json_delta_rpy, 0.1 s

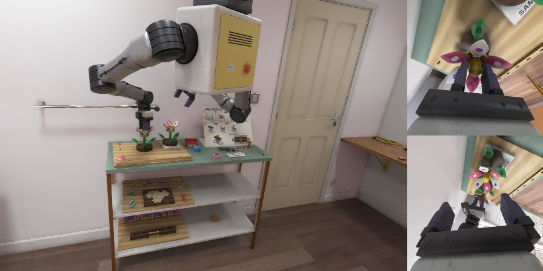R 408 -225 1024, 39 26 -88, -92 7 -38, 94. L 490 -18 871, 0 0 -100, -100 6 0, 30. Base. Camera -567 759 1280, 59 -74 -32, -76 -64 8

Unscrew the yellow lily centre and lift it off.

{"left": {"position": {"x": 0.1, "y": -0.1, "z": -0.9}, "rotation": {"roll": 0.0, "pitch": 0.0, "yaw": 0.9}, "grip": 0.00}}
